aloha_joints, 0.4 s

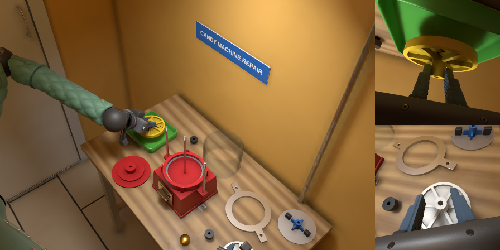R joints 91 83 -101 139 44 -45 -127, 630 -320 69, 71 29 -64, 37 -93 0, 44. L joints 99 63 -108 131 35 -74 -90, 726 290 79, 75 13 -65, -16 99 0, 23. Torso joints 445. Base. Camera 206 -578 1121, 44 53 -73, 77 -63 1
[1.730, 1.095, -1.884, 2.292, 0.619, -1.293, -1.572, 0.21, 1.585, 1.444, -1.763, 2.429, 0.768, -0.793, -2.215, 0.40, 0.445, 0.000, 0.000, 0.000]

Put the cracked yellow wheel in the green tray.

[1.676, 1.090, -1.899, 2.278, 0.548, -1.270, -1.538, 0.10, 1.524, 1.433, -1.781, 2.415, 0.664, -0.760, -2.165, 0.40, 0.445, 0.000, 0.000, 0.000]
